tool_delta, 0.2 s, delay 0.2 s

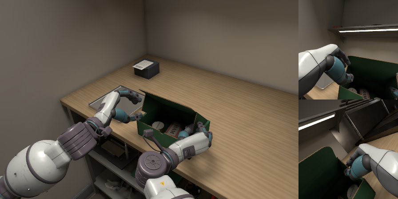R 140 537 595, 24 27 93, 96 -19 -19, 0, tips 24 47 153, 30 71 157, 6 65 153. L -68 473 645, 72 50 48, 13 58 -81, 37, tips 22 -29 153, 30 -86 155, 5 -87 154. Base. Camera 660, -3 56 83, 100 5 0

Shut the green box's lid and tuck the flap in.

R497499502501499500499t500514495i500482494m500499500 L545502485499482531501t500501500i500499500m500500500 B500500500
